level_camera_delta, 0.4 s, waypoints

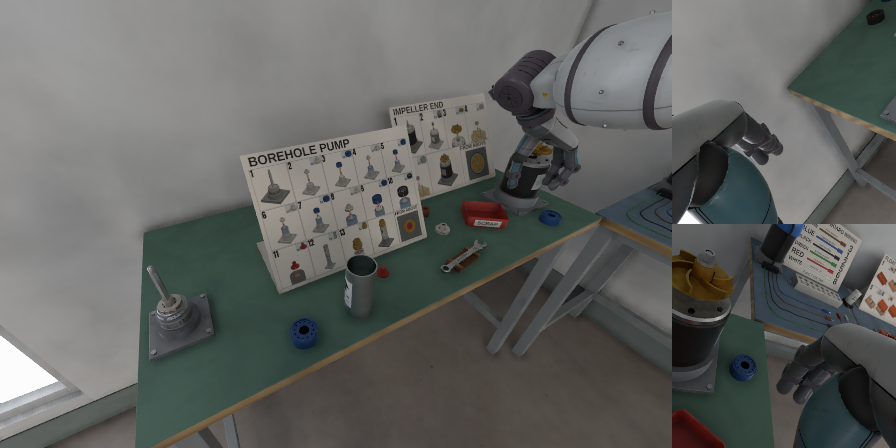R 480 327 611, 1 100 -2, 100 -1 2, 72, tips 21 12 153, 33 104 154, 9 104 154. L -545 323 185, 0 100 -1, 11 -1 -99, 119, tips 21 14 152, 30 -130 154, 6 -130 154. Base. Camera 494, 0 60 80, 100 0 0

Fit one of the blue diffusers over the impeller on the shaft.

R630567548502447501501t500500500i500500500m500500500 L500500500500500500500t500500500i500500500m500500500 B500500500
